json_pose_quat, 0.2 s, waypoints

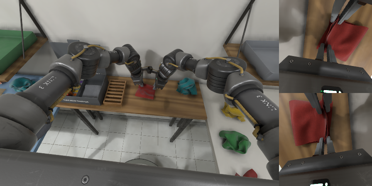R 648 -46 24, 13 24 -96, 99 0 14, 11. L 661 44 31, 14 -25 -96, -99 0 -14, 11. Base. Head 6 54. Camera 123 7 680, 58 6 -81, 10 -99 0
{"right": {"position": [0.648, -0.046, 0.024], "rotation": [0.038, -0.694, -0.707, -0.133], "gripper": 0.011}, "left": {"position": [0.661, 0.044, 0.031], "rotation": [0.039, 0.693, -0.707, 0.137], "gripper": 0.011}, "base": [0.000, 0.000, 0.000], "head": [0.100, 0.951]}

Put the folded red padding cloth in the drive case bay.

{"right": {"position": [0.647, -0.046, 0.025], "rotation": [0.035, -0.692, -0.708, -0.135]}, "left": {"position": [0.660, 0.044, 0.031], "rotation": [0.038, 0.693, -0.707, 0.136], "gripper": 0.010}, "head": [0.102, 0.948]}
